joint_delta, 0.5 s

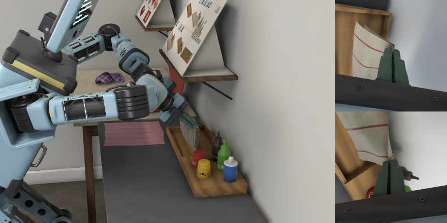R joints 135 27 -106 108 49 -72 1, 624 -91 149, 75 0 -66, 66 0 75, 2. L joints 142 31 -115 111 -130 67 5, 622 129 150, 75 1 -66, 66 0 75, 2. Torso joints 353. Base. Camera 259 -1632 798, 16 92 -35, 99 -17 1

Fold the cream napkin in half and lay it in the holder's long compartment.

R448457482347359593501498 L433455492345356421510498 B500500500
